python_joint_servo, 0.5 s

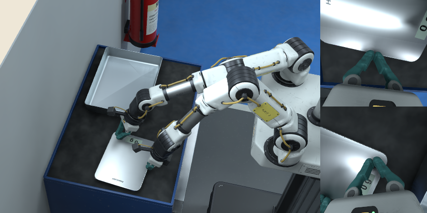R joints -42 79 -32 38 -139 -40 -14, 631 165 34, 42 25 -87, 52 -86 0, 0. L joints 3 37 -12 111 -140 -19 -53, 494 261 29, 30 -3 -95, -9 -100 0, 0. Torso joints 776. Camera 351 1256 1607, 8 -62 -78, -98 -20 6
right.servo_j([-0.728, 1.377, -0.555, 0.660, -2.432, -0.702, -0.242])
right.gripper.move(0.000)
left.servo_j([0.044, 0.654, -0.209, 1.941, -2.439, -0.331, -0.925])
left.gripper.move(0.000)
torso.move(0.776)

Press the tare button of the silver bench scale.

right.servo_j([-0.740, 1.331, -0.554, 0.716, -2.427, -0.699, -0.263])
left.servo_j([0.045, 0.665, -0.207, 1.933, -2.437, -0.331, -0.925])
